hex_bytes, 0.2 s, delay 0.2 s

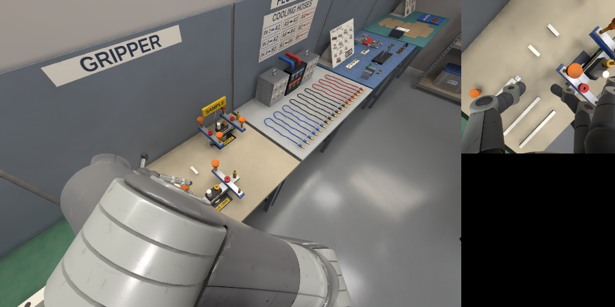R -288 666 318, 7 95 30, 99 -4 -10, 49, tips 0 -37 176, 30 125 157, 0 35 178, -30 125 157. Base. Camera 1726, 0 80 59, 100 0 0

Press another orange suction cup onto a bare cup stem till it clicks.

79955D83E86375965DAD3800800800800800800800800800800800800800800800
